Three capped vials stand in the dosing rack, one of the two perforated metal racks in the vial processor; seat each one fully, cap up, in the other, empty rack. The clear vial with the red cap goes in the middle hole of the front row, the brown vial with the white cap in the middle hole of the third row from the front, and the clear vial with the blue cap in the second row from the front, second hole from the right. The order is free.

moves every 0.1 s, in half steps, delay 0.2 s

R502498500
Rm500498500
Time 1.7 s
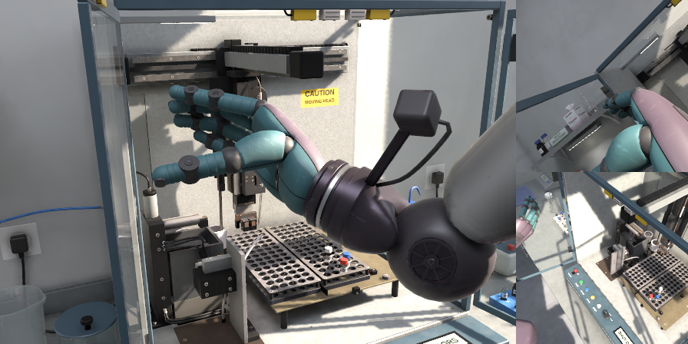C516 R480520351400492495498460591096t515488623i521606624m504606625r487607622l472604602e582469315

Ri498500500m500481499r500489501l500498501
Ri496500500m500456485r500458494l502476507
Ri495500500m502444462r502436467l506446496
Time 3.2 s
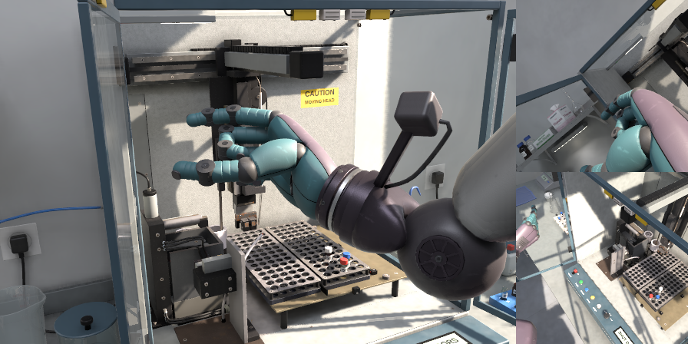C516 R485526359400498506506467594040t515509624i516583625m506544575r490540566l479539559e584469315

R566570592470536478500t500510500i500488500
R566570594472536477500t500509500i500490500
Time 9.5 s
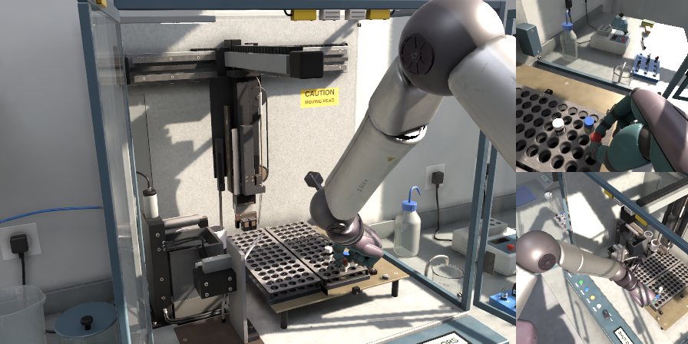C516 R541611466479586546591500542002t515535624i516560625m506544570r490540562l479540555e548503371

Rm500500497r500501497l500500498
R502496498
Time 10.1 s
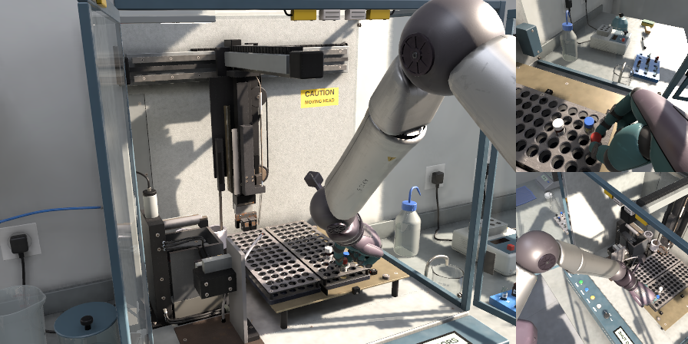C516 R541610466479586546591500542003t515535624i516560625m507544565r490541558l479540552e549502370

R459448481498500509500r499501499l500501499
R438466471494500518500
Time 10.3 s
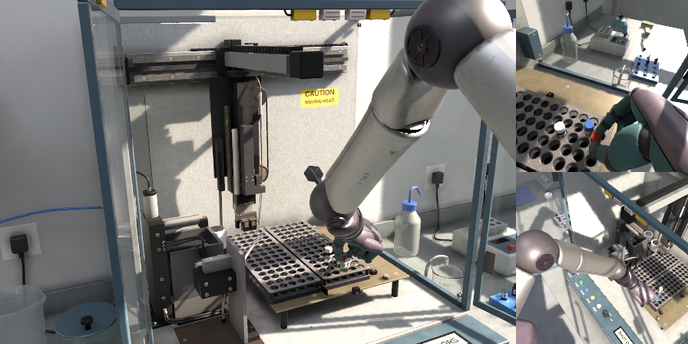C516 R541606466479586546591500542003t515535624i516560625m507545563r490542557l478541552e550500369

R416484462490500527500
R400492457488500529500
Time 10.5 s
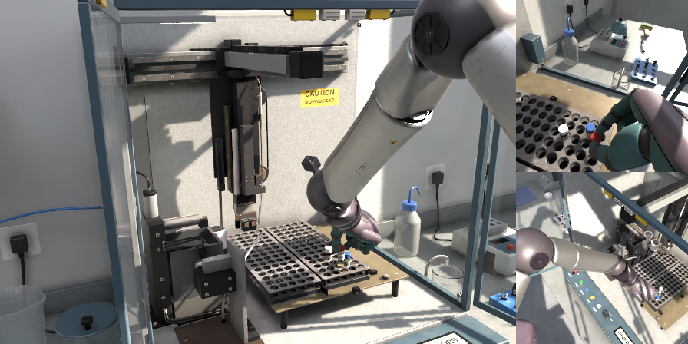C516 R538602464477586545591502542003t515535624i516560625m507545563r490542556l478541551e551497367

R403498458488500529500
R418504463489500525500
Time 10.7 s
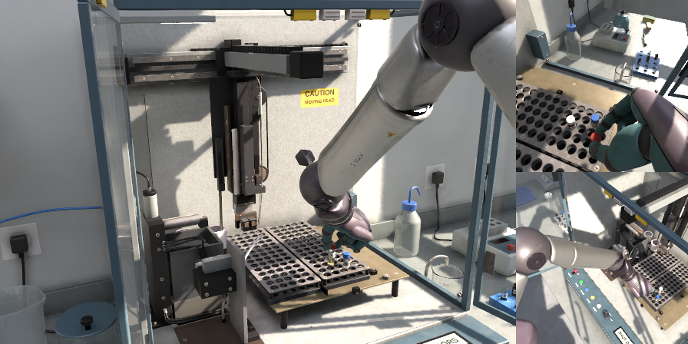C516 R531601461471586543590510542003t515535624i516560625m507545563r490542556l478542551e552496366

R442516472
R463526480
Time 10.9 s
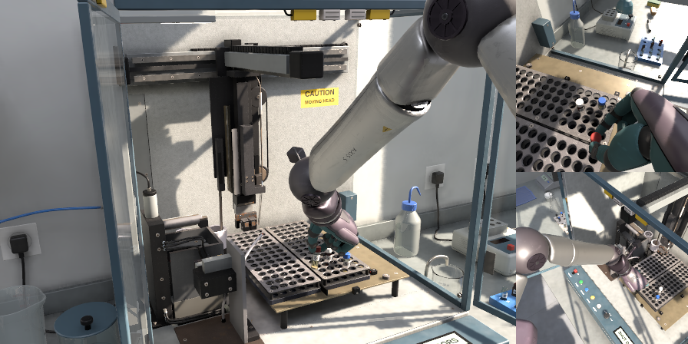C516 R523601458464584540589518541003t515535624i516560625m507545563r490542556l478542551e552496366

R478524486499500504500
hold
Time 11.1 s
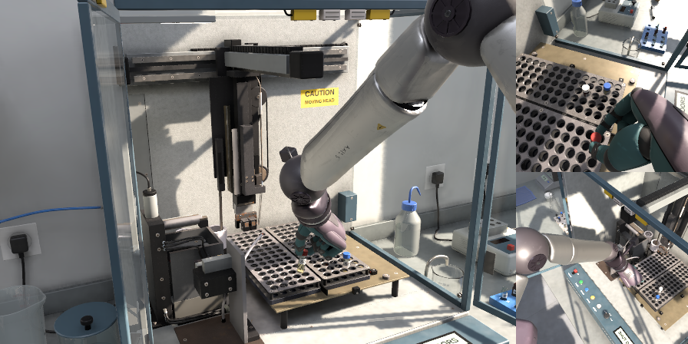C516 R518602456461584538588523541003t515535624i516560625m507545563r490542556l478542551e552496367

hold
hold
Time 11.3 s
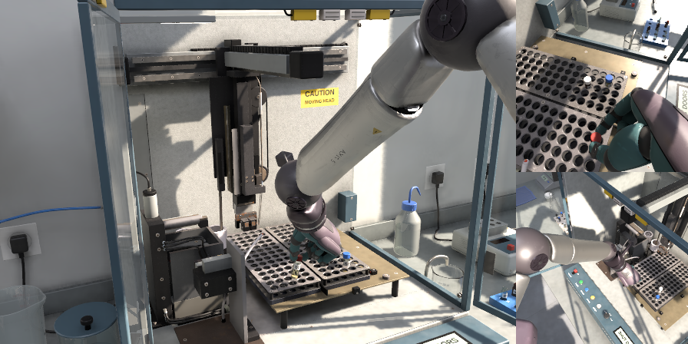C516 R516604455460583538588524541003t515535624i516560625m507545563r490542556l478542551e551497367

hold
R502500498
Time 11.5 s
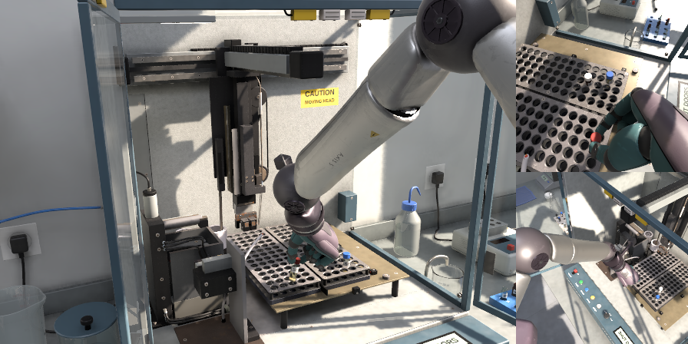C516 R516604455460583538588524541003t515535624i516560625m507545563r490542556l478542551e551497367

R500504498
R500506498
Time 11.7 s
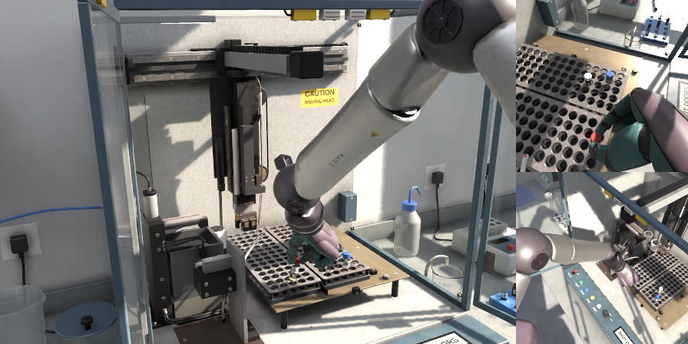C516 R516604455460583538588524541003t515535624i516560625m507545563r490542556l478542551e551497367

R502506500
R506504501
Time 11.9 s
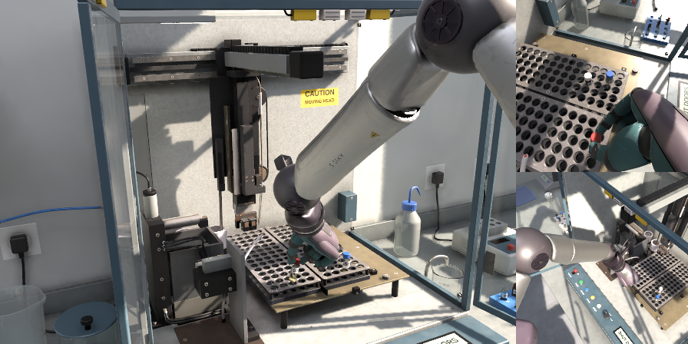C516 R516605455460583538588524541003t515535624i516560625m507545563r490542556l478542551e551498367

R509502504
R509502504502500502500e494504499
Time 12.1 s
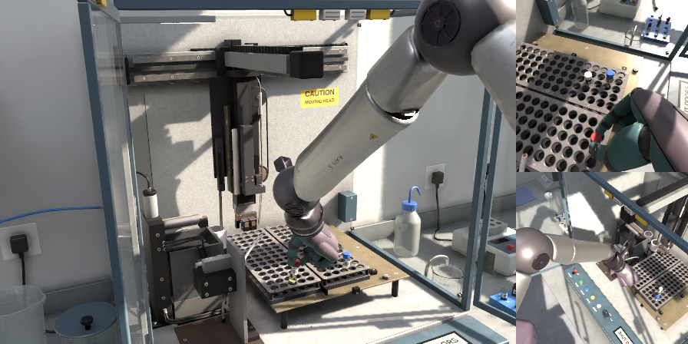C516 R516606455460583538588524541003t515535624i516560625m507545563r490542556l478542551e550498368

R506504501504500499500
R500506498505500497500
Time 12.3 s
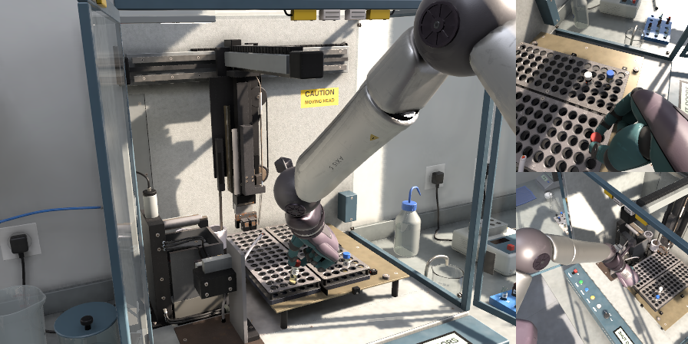C516 R517606456460583538588524541003t515535624i516560625m507545563r490542556l478542551e551498368

R495506495508500488500
R488506492508500482500
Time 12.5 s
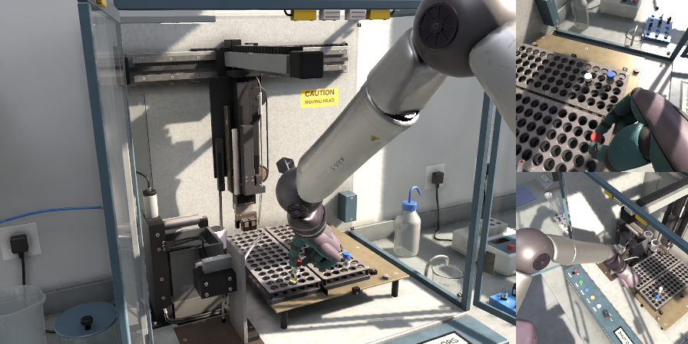C516 R517606456460583539588524541003t516535624i516560625m507545563r490542556l478542551e549499367

R486504491511500475500
R486504491512500473500
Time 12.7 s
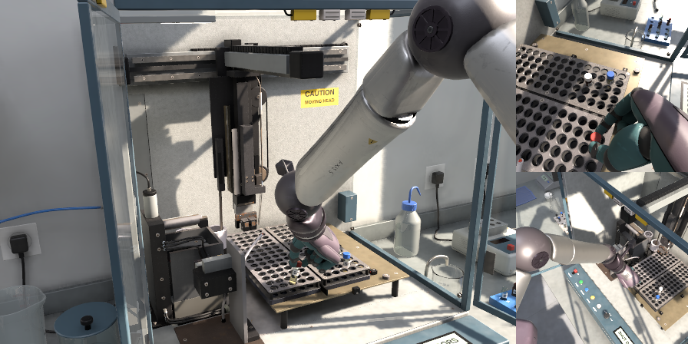C516 R517607456462583540589521541003t516535624i516560625m507545563r490542556l478542551e547500367

R488504492510500473500
R492506494509500475500
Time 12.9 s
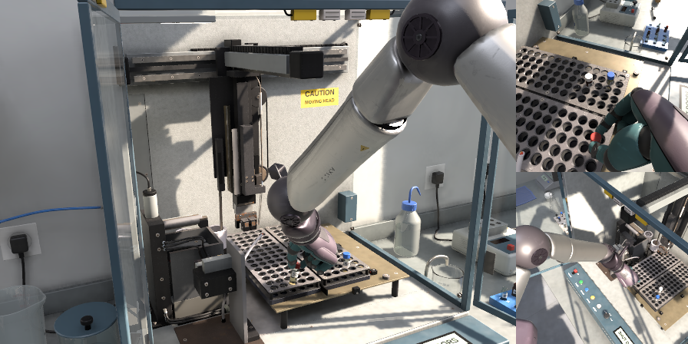C516 R516608456467584542590514542003t516535624i516560625m507545563r490542556l478542551e543502365

R495506495507500484500
R497508495506500488500
